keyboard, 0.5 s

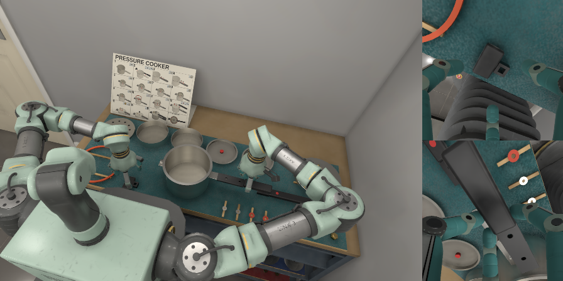R 198 828 511, 1 100 1, -95 1 -30, 28, tips 0 -20 144, 29 15 147, -13 3 144. L -265 893 553, 0 100 0, 69 0 72, 80, tips 0 48 147, 41 -24 147, -41 -24 146. Base. Camera 976, 5 76 64, 100 -7 0

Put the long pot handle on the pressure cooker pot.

R> a3 f1 w7 x15 middle 0 1 0 L> d1
